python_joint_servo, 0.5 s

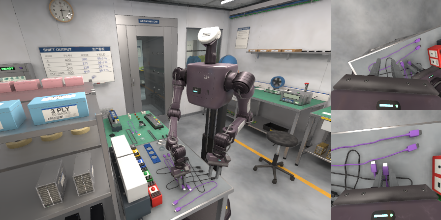R joints 18 -3 -42 63 -35 -61 6, 433 97 28, 9 23 -97, 94 -34 1, 16. L joints -33 -1 3 125 -4 -76 46, 345 241 134, 29 1 -96, 69 -69 20, 30. Torso joints 922. Base. Camera 999 537 790, -66 -66 -36, -70 71 -2
right.servo_j([0.318, -0.056, -0.740, 1.105, -0.606, -1.071, 0.099])
right.gripper.move(0.016)
left.servo_j([-0.577, -0.023, 0.059, 2.189, -0.061, -1.319, 0.807])
left.gripper.move(0.030)
torso.move(0.922)
base.move(0.000, 0.000, 0.000)

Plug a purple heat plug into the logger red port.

right.servo_j([0.142, 0.141, -0.725, 1.507, -0.656, -1.219, 0.261])
right.gripper.move(0.009)
left.servo_j([-0.471, 0.187, -0.159, 2.127, 0.126, -1.400, 1.005])
